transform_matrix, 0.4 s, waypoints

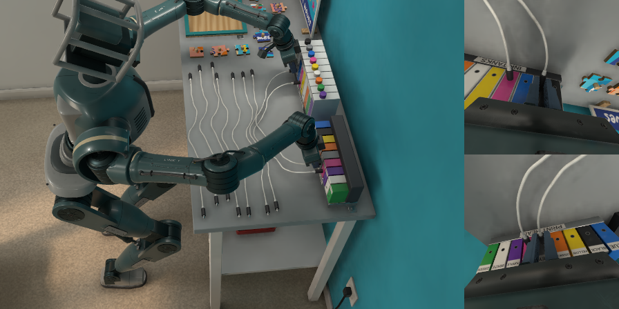R 651 -152 53, 35 1 -94, -1 100 0, 11. L 655 255 57, 36 0 -93, -1 100 0, 11. Base. Camera 259 -1014 1348, 9 57 -81, 99 -11 3
right matrix: -0.939 -0.011 0.345 0.651 -0.009 1.000 0.007 -0.152 -0.345 0.004 -0.939 0.053; gripper: 0.011
left matrix: -0.934 -0.011 0.357 0.655 -0.010 1.000 0.005 0.255 -0.357 0.001 -0.934 0.057; gripper: 0.011
base: 0.000 0.000 0.000

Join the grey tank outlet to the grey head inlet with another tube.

right matrix: -0.940 -0.010 0.340 0.649 -0.009 1.000 0.005 -0.152 -0.340 0.002 -0.941 0.053; gripper: 0.000
left matrix: -0.940 -0.010 0.342 0.652 -0.007 1.000 0.010 0.256 -0.342 0.007 -0.940 0.053; gripper: 0.026
base: -0.001 0.000 0.000
